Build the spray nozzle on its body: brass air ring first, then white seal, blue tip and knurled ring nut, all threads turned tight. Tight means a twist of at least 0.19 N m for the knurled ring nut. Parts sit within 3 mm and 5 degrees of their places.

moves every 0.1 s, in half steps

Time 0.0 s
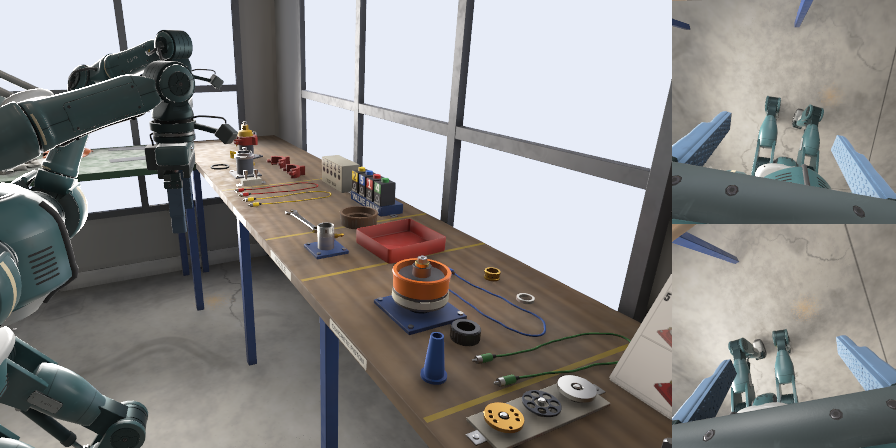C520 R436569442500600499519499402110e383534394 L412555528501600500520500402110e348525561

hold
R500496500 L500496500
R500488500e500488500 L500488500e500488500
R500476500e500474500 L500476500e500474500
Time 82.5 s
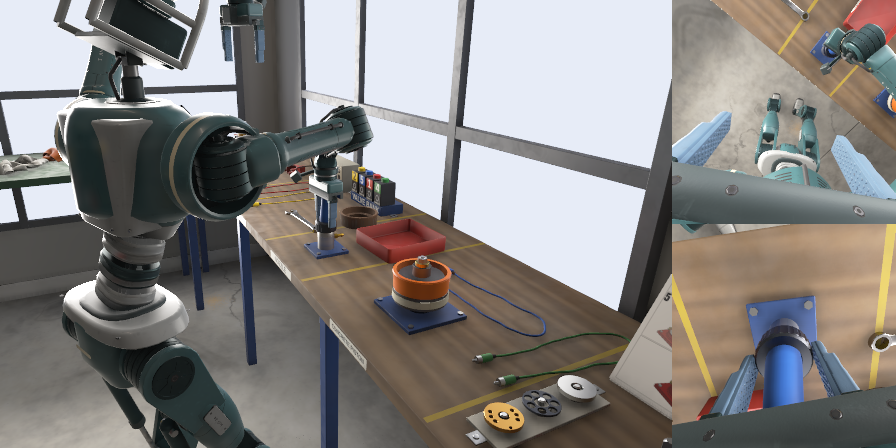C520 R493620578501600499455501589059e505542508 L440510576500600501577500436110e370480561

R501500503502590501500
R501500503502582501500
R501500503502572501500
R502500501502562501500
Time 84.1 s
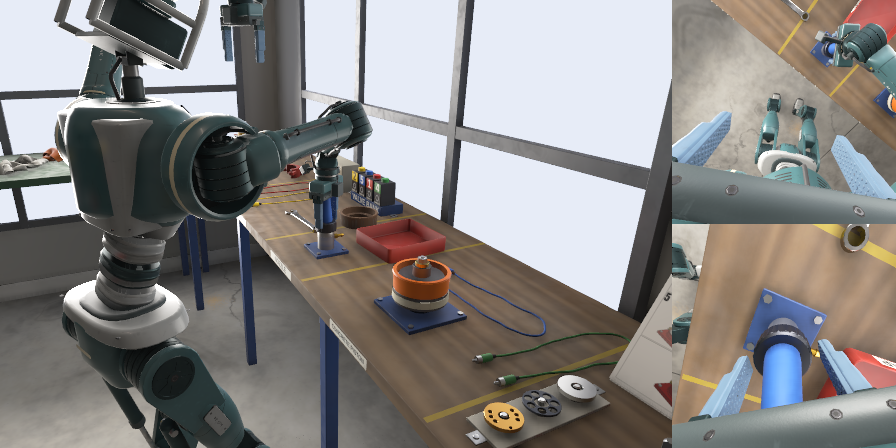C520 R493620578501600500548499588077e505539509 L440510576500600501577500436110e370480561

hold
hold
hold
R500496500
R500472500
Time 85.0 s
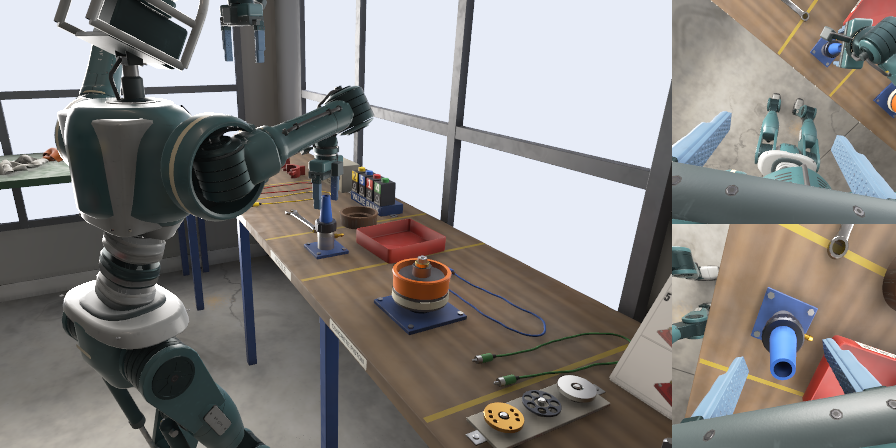C520 R493603578501600501548499588082e505530506 L440510576500600501577500436110e370480561

R488396485e495436477
R468416464e503442467
R450438443
R451466439
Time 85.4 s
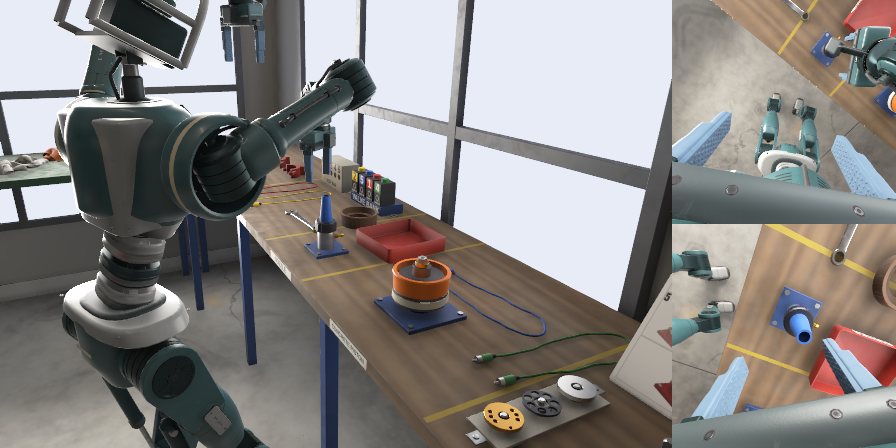C520 R486584570501600501547498588082e506517499 L440511576500600501577500436110e370480562

R457488445
R467500459
R477502473
R488502485
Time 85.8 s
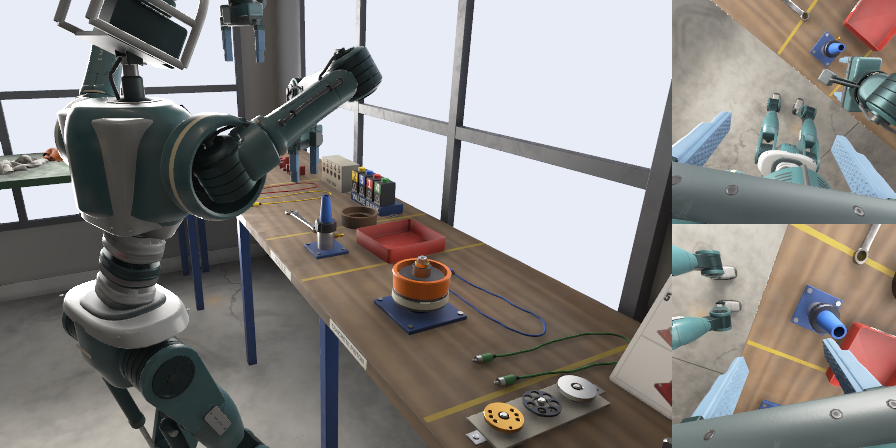C520 R479582561501600501547498588082e507513493 L440510576500600501577500436110e370480562

hold
hold
hold
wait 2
R499500502
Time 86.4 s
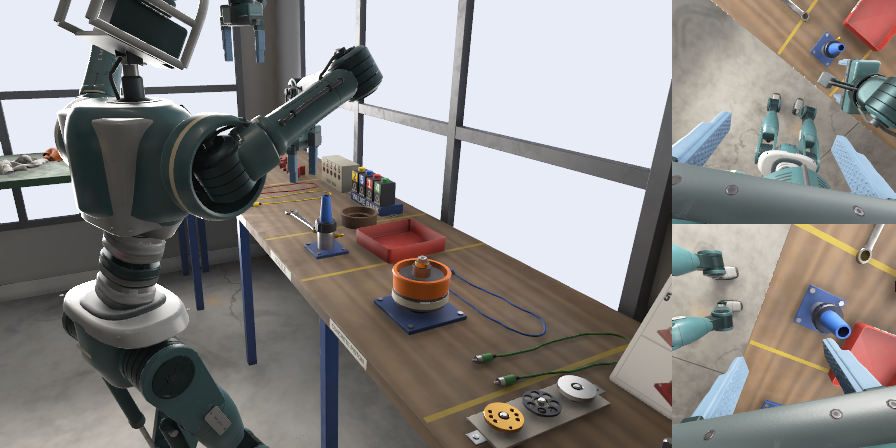C520 R479582561501600501547499588082e507513493 L440510576500600501577500436110e370480561

hold
hold
hold
hold
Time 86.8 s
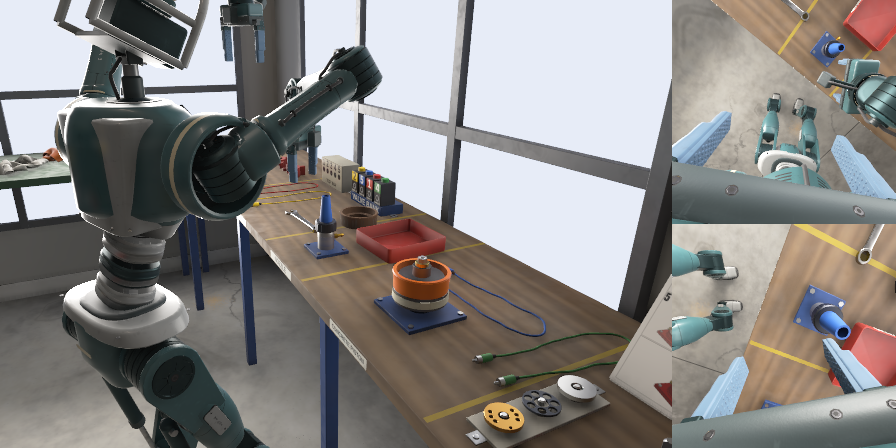C520 R478582561501600501547499588082e507513493 L440510576500600501577500436110e370480561

hold
hold
hold
hold
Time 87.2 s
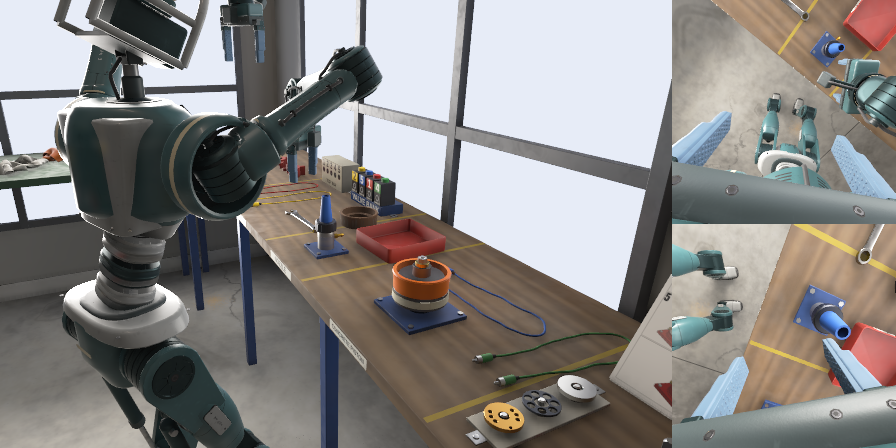C520 R478582561501600501547499588082e507513493 L440510576500600501577500436110e370480561

hold
hold
hold
hold
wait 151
done
